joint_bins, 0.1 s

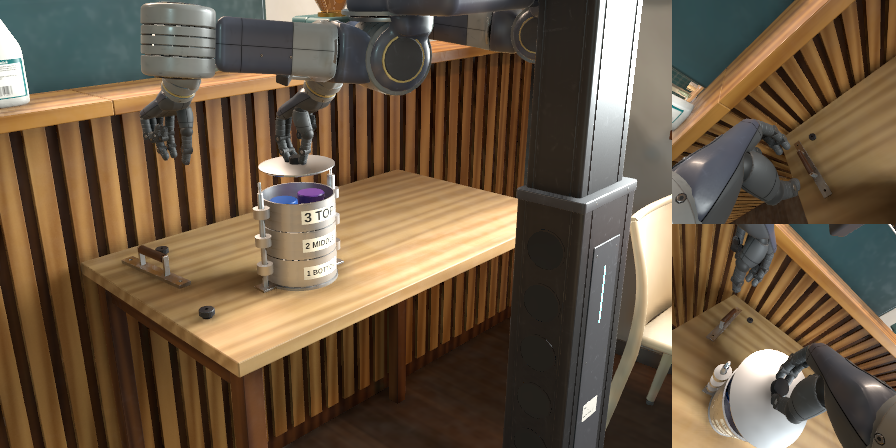R joints -16 93 -94 93 58 -97 108, 380 145 246, 0 0 -100, 100 -2 0, 19, tips 16 29 124, 23 64 125, 6 63 125, -10 43 55, -22 42 51. L joints 69 97 -95 100 74 -53 39, 531 311 256, 0 0 -100, -100 1 0, 44, tips 15 -17 124, 24 -76 125, 6 -76 126, -10 -41 66, -21 -39 60. Torso joints 619. Base. Camera -625 969 579, 69 -64 -34, -68 -73 -2

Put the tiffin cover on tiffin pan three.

128 127 127 128 126 129 129 10 128 128 128 128 128 128 128 128 128 128 128 128 128 128 128 128 128 128 128 128 128 128 118 128 128 128 128 128 128 128 128 128 128 128 128 128 128 128 128 128 128 128
